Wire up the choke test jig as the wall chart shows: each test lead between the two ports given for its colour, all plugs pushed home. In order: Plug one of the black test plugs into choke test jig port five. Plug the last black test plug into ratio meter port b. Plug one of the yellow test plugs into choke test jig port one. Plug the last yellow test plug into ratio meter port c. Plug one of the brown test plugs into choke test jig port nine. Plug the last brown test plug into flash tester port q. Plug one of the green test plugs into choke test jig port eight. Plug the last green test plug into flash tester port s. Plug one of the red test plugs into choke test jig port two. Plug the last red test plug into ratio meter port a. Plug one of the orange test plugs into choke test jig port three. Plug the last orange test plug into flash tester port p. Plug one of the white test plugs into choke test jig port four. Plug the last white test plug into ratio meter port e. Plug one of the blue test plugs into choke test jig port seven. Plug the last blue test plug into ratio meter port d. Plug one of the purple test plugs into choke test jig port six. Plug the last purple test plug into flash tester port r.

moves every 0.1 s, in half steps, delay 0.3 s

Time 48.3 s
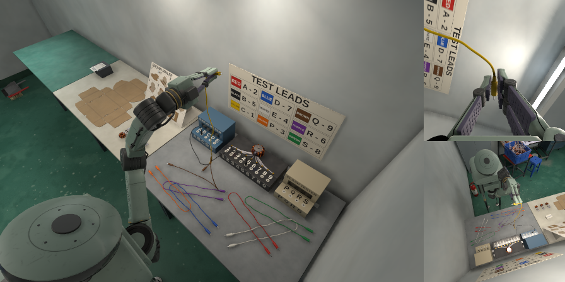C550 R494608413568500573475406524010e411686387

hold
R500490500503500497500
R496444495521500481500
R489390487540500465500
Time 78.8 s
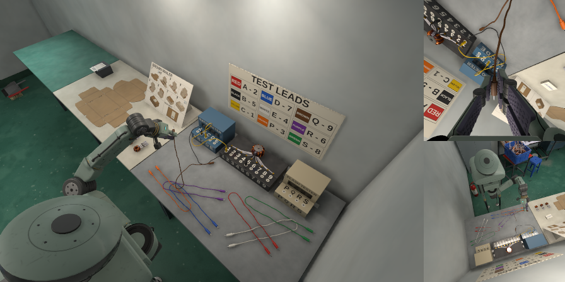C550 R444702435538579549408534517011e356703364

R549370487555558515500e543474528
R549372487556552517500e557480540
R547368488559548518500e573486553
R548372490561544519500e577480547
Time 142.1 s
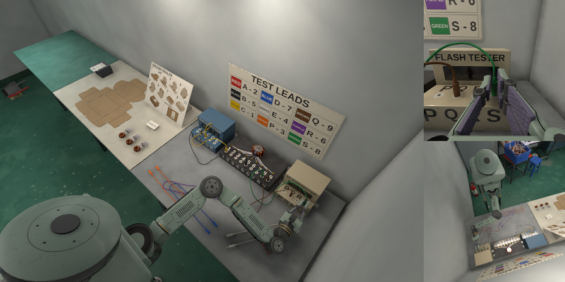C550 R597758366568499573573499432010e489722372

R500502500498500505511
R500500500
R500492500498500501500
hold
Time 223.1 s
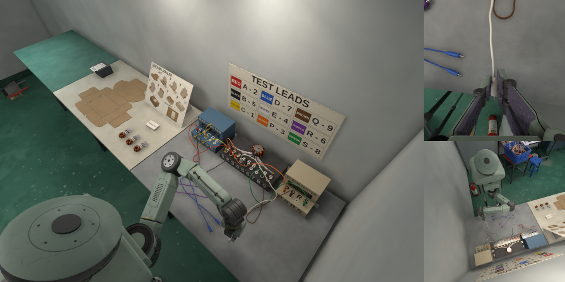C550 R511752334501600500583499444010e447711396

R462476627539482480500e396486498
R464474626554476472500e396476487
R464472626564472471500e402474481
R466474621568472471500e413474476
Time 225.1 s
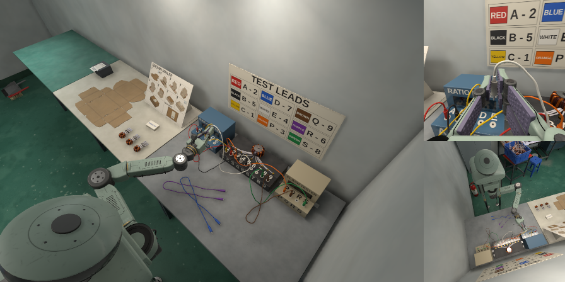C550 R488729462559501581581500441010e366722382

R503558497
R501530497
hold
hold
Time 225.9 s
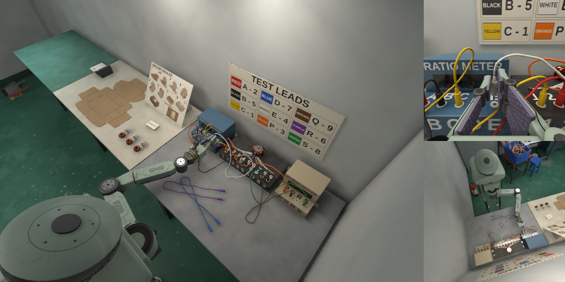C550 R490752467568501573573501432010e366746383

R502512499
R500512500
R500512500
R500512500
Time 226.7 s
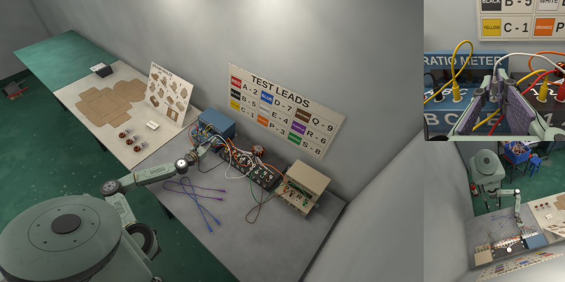C550 R490756467568500573573501432010e367750383

R500520500
R500522500
R501524502
hold
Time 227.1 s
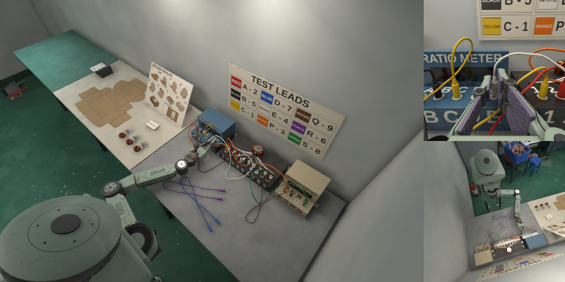C550 R490757467568499573573501432010e367753382

hold
R500508500496502501510
R500500500496502501512
R502494499
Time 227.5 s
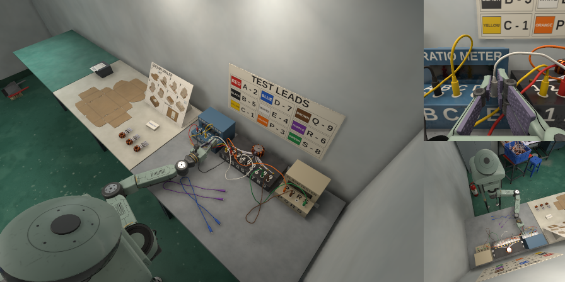C550 R490758467568499573573501432010e367755382

hold
hold
R497500499
R482496481
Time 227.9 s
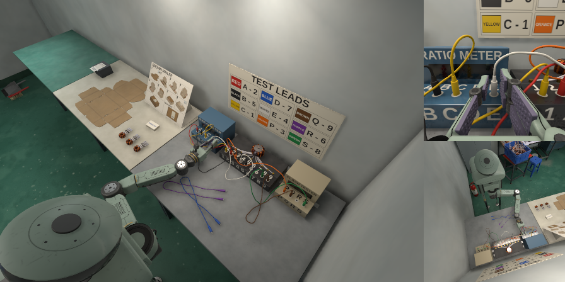C550 R490758467569500573573500431020e367753382

R461488462498496501500
R437474439495486504500
R426462426488474509514
R428458427478456515500e474360478
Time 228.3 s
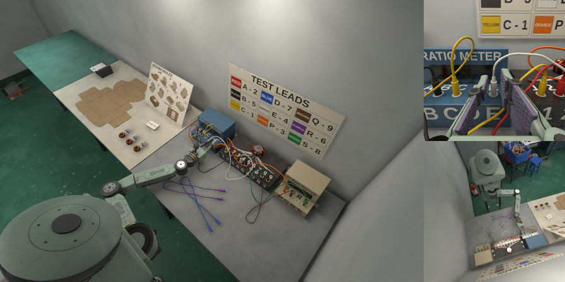C550 R489758465569501573573500431022e365752381

R436458437467440520500e522338506
R452456448460432518500e566342530
R466450453456430515500e593386550
R485464441454430508500e613440567
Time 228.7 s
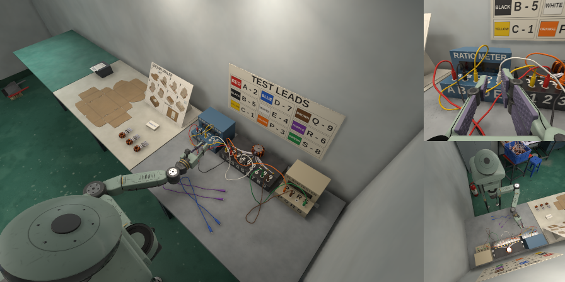C550 R474750451553511584585499447028e356733374

R501484426449432503500e628452568
R512500416445436498500e627454555
R516506410445440492500e609460537
R519512400440446485500e579462516
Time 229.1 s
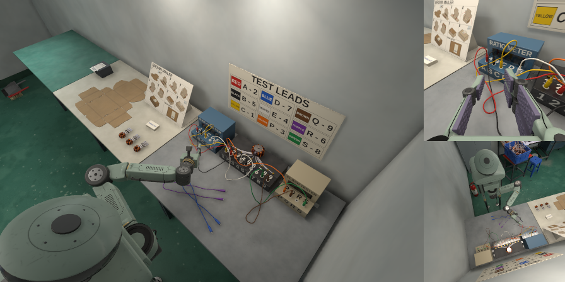C550 R466742440507542590600498493036e372709382

R522516392437452477500e549480509
R526518380434462470500e518502508
R530520374435476465500e490512502
R531518372441486465500e480528504
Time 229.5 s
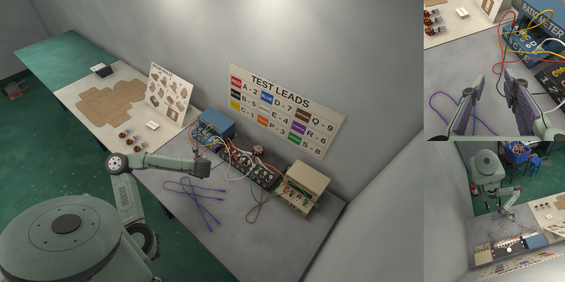C550 R468743423479571568595499531036e393701390

R532518367447494469500e479546513
R532518367461498477500e500538515
R529516372478500487500e520512512
R530518368489500494500e541492512
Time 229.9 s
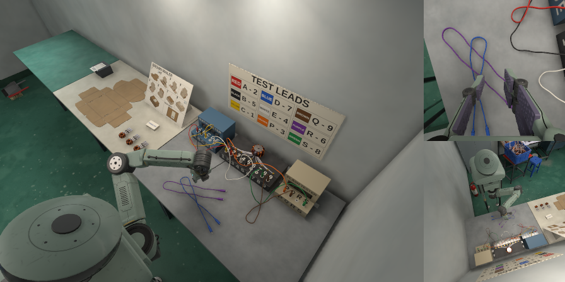C550 R475747395489597519584499554036e393703391

R528520375e562490514
R527528384e570488515
R521536401e566486509
R514538437e545492506
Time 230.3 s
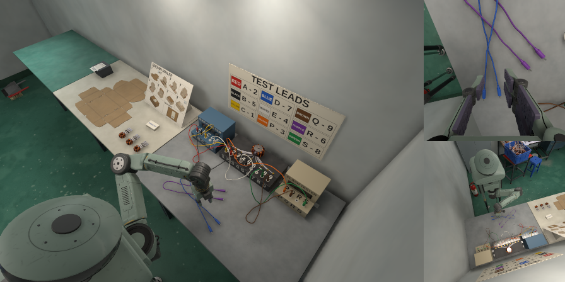C550 R481751367500600501584499554036e396706394

R508538471e522506506
R503524490
hold
hold
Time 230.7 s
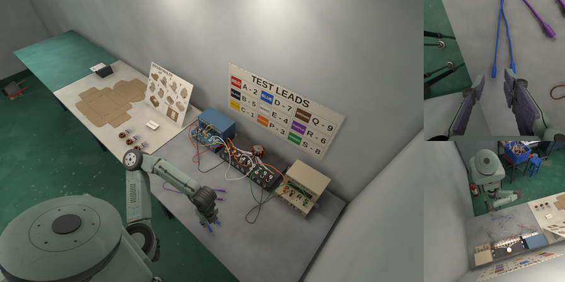C550 R485757347500600501584500554036e410703396

hold
R496526512498508501486
R492548523498516501500
R492554518499514498500
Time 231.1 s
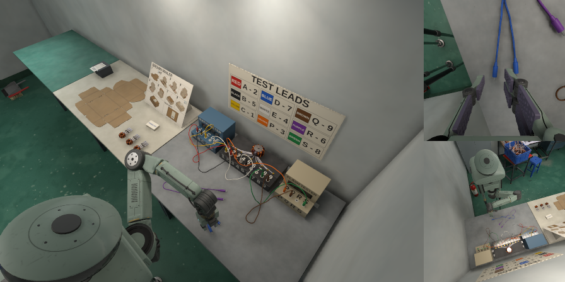C550 R485761345500600500584500555036e411704396

R497546508e491522506
R499534503502504499500e499508503
R501520502500502500495
R500508500500500500500
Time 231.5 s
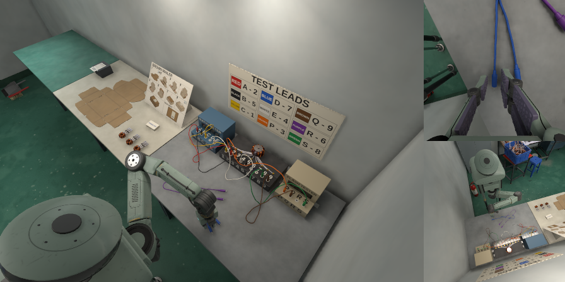C550 R484769349500600499588500548022e408711398

R500502500500500500481
hold
R500500500
hold
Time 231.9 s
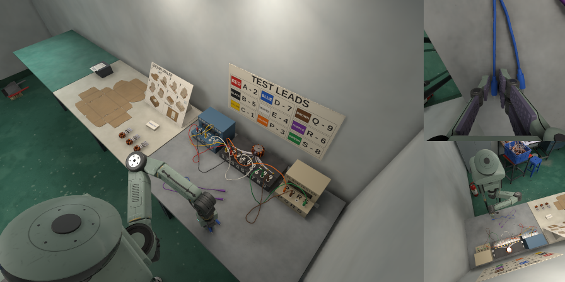C550 R484775349500600499589500546017e408712399

hold
hold
hold
hold
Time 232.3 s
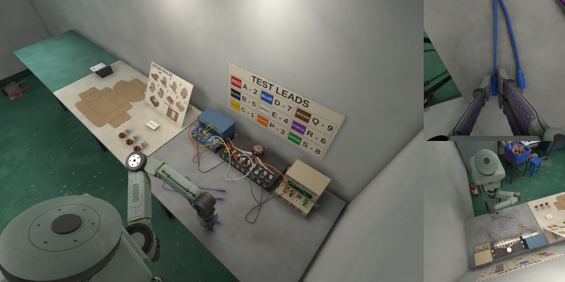C550 R484775349500600499589500546011e408712399

R500472500
R500440500
R498404505500504500500e492464486
R495380509501510502500e491454482
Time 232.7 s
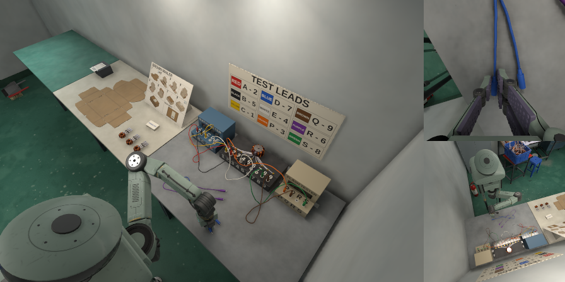C550 R484775349500600499589500546010e408712399

R493366516504512500500e493454481
R489366521510514498500e495458481
R486370529525516488500e482454475
R486370536541518473500e463460472
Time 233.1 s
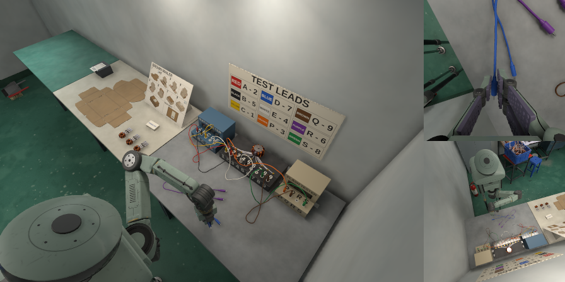C550 R484756350501600500590499543010e406706396

R485376538544518453500e436498480
R486376542536518434500e395532479
R486384542523518422500e391578491
R486386542515520419500e420620510
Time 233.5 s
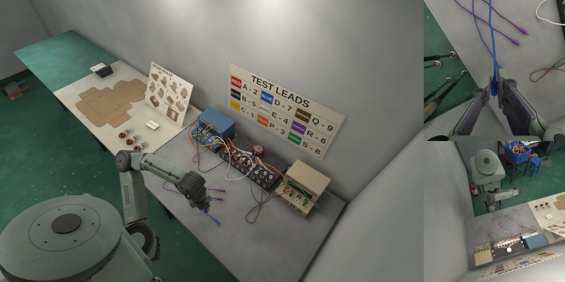C550 R481728356512598516594484531010e402697391

R485386543512518416500e451638517
R483384543511514418500e476632516
R481376544516508421500e492614512
R478370547520502425500e504592511
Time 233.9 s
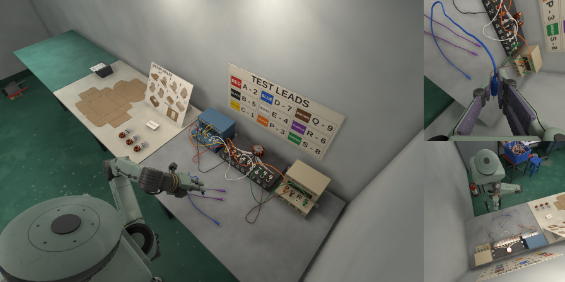C550 R478702364563573528573433512010e382712390

R477368550520500436500e514556509
R476368548515500451500e520518512
R476372548508498471500
R476372548504498488500
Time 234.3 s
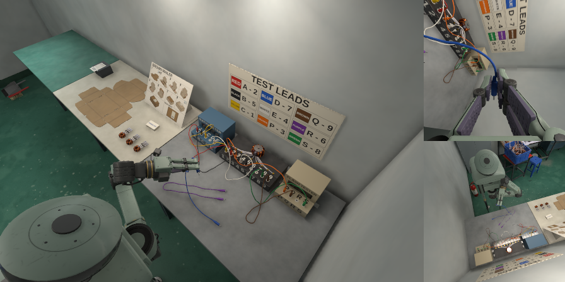C550 R474676373593524528526403499010e380735393

R476372548e509408494
R476372548e508404488
R476374548
R475374546e533406487
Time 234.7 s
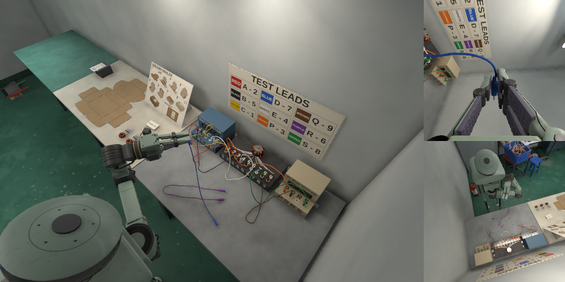C550 R470652382596501529504400492010e384730394

R478382543e533410480
R481394540501498497500e524416473
R485418532e516434474
R489444521
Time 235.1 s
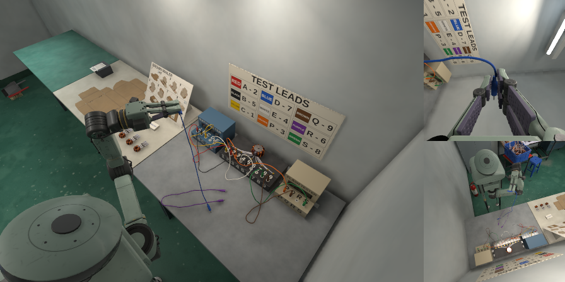C550 R464625392596501528504400492010e388709392

R494474513
R498490505
hold
hold
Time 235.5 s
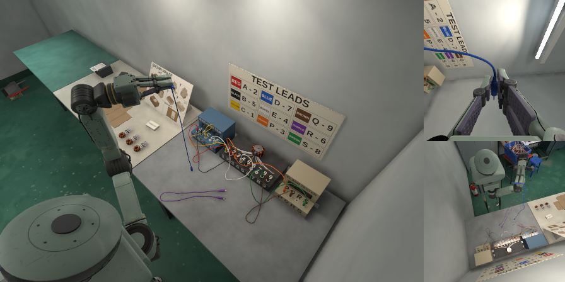C550 R460604400596501529503400492010e392694386

hold
hold
hold
hold
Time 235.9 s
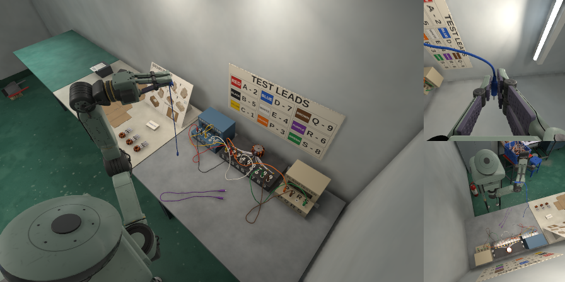C550 R460603401596500529502400492010e393693386

hold
hold
hold
hold
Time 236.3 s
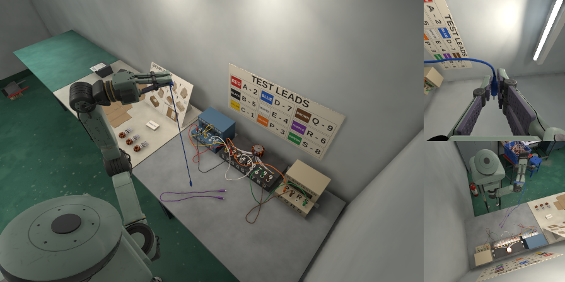C550 R460603401596500529503400492010e393693386

hold
hold
hold
hold
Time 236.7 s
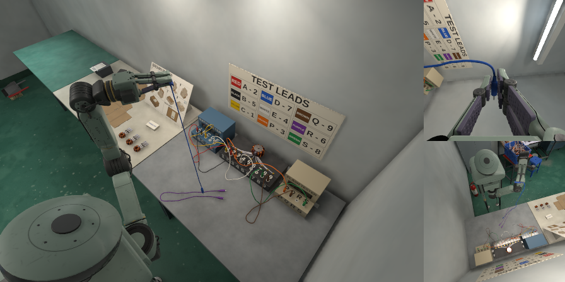C550 R460603401596500529503400492010e393693386

hold
hold
hold
hold
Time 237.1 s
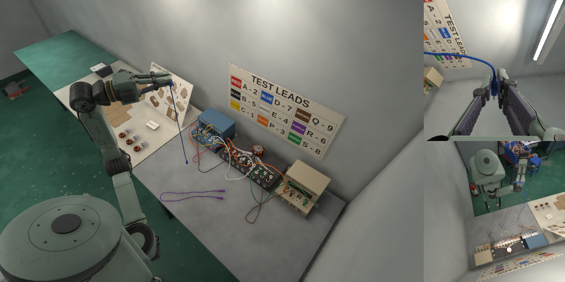C550 R460603401596500529503400492010e393693386

hold
hold
hold
hold
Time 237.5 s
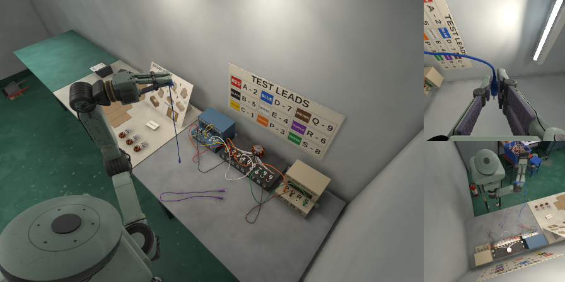C550 R460603401596500529503400492010e393693386

hold
hold
hold
hold
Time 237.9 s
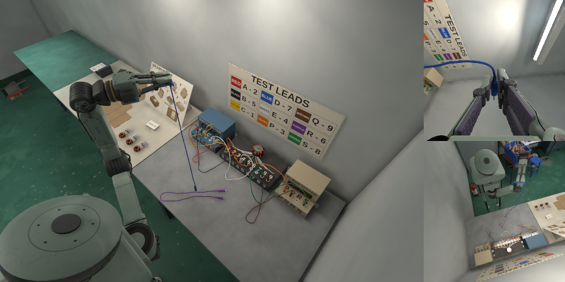C550 R460603401596500529503400492010e393693386

hold
hold
hold
hold
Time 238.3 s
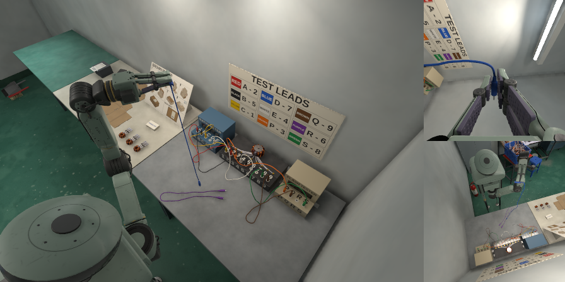C550 R460603401596500529503400492010e393693386

hold
hold
hold
hold
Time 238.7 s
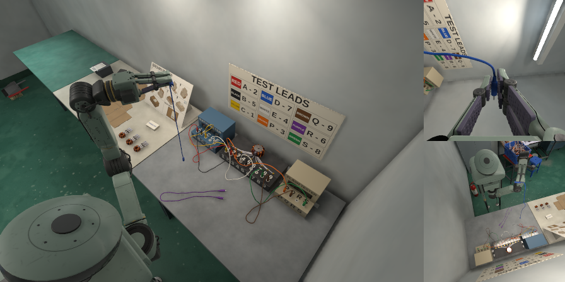C550 R460603401596500529503400492010e393693386

hold
hold
hold
hold
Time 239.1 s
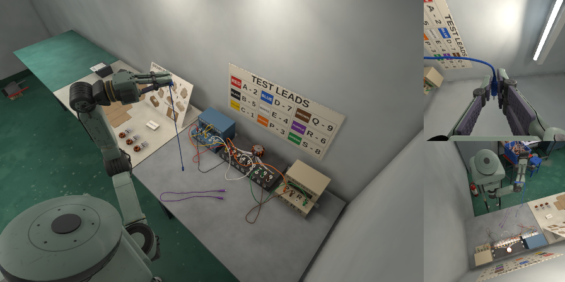C550 R460603401596500529503400492010e393693386

hold
hold
hold
hold
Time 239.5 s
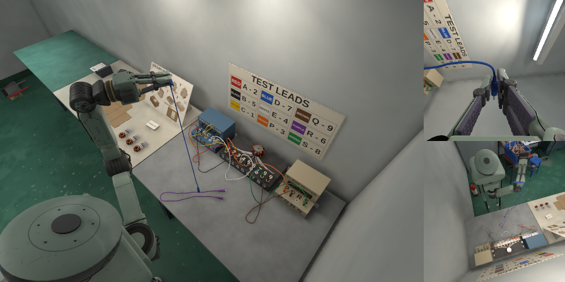C550 R460603401596500529503400492010e393693386

hold
hold
hold
hold
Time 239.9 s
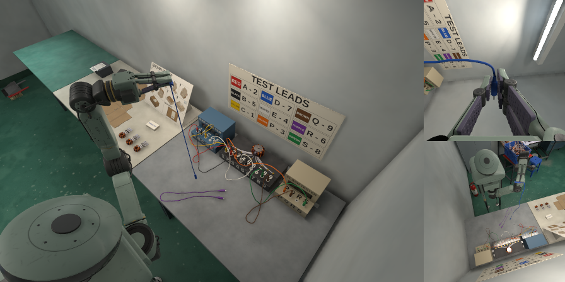C550 R460603401596500529503400492010e393693386

hold
hold
hold
hold
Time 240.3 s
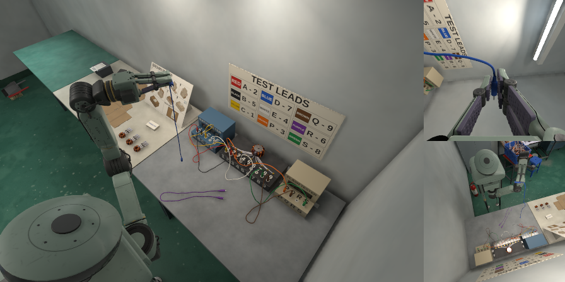C550 R460603401596500529503400492010e393693386

hold
hold
hold
hold
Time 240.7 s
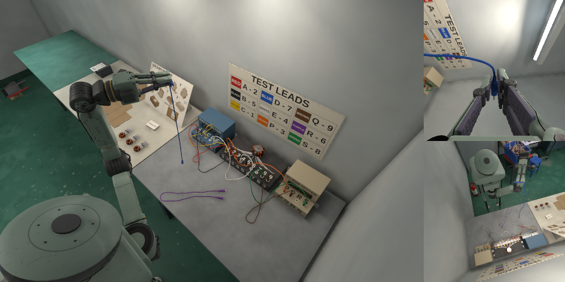C550 R460603401596500529503400492010e393693386

hold
hold
hold
hold
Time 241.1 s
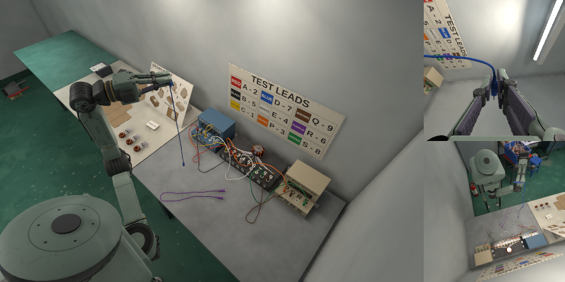C550 R460603401596500529503400492010e393693386

hold
hold
hold
hold
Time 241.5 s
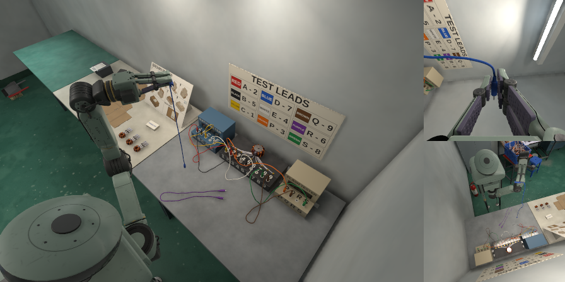C550 R460603401596500529503400492010e393693386

hold
hold
hold
hold
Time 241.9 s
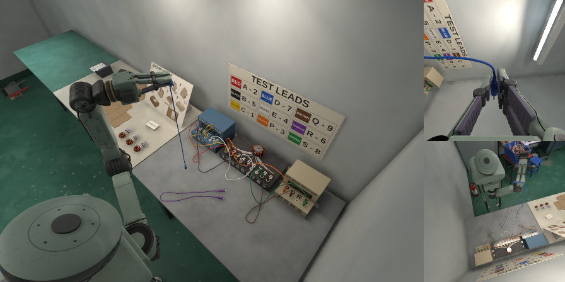C550 R460603401596500529503400492010e393693386

hold
hold
hold
hold
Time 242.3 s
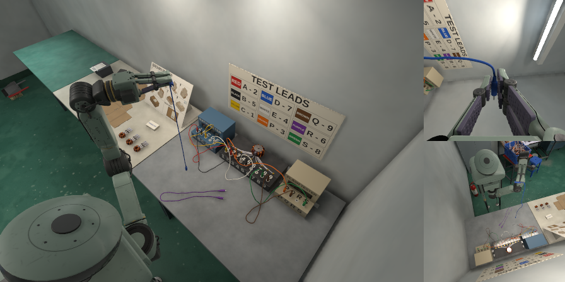C550 R460603401596500529503400492010e393693386

hold
hold
hold
hold
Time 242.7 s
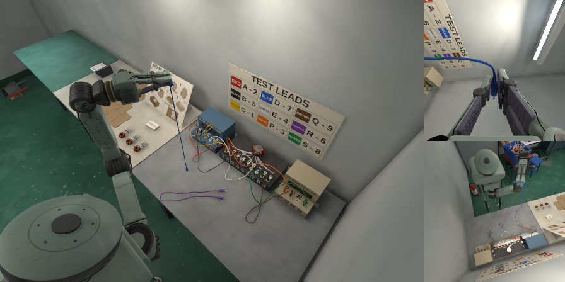C550 R460603401596500529503400492010e393693386

hold
hold
hold
hold
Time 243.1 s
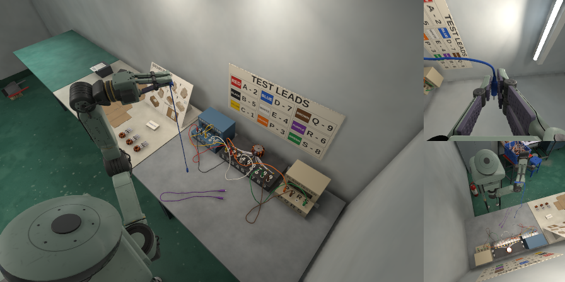C550 R460603401596500529503400492010e393693386

hold
hold
hold
hold
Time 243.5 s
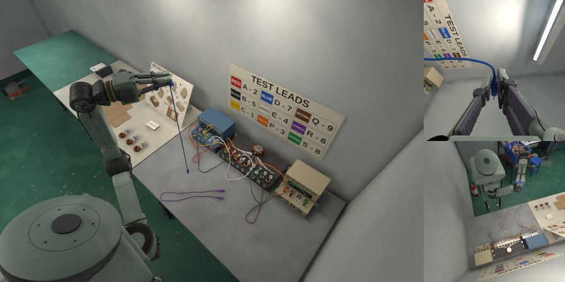C550 R460603401596500529503400492010e393693386

hold
hold
hold
hold
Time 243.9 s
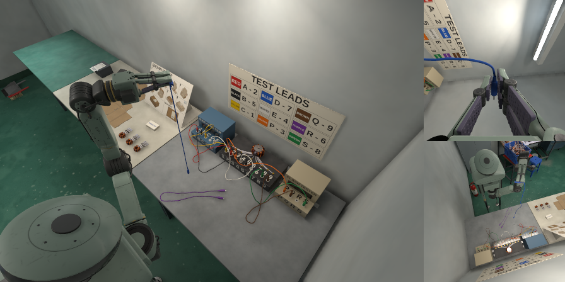C550 R460603401596500529503400492010e393693386

hold
hold
hold
hold
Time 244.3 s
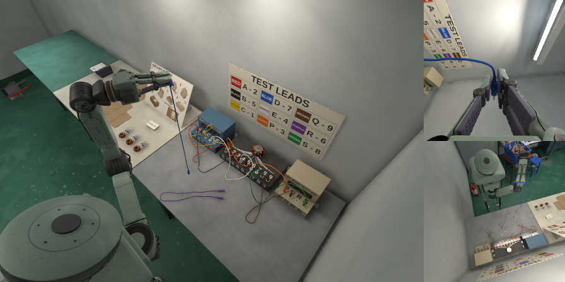C550 R460603401596500529503400492010e393693386

hold
hold
hold
R478510511503494501500
